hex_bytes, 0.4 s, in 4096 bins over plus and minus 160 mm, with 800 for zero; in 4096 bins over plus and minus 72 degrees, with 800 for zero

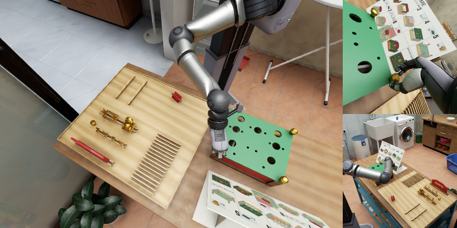R 157 628 197, 1 100 0, 9 0 -100, 27, tips 13 20 104, 20 59 105, 6 59 105, -8 34 56. Base. Camera 748, -2 88 48, 100 3 0

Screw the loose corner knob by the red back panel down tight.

7FF8037FA7FE804965BDA8017D28028007E68008007CF800800800800800800800
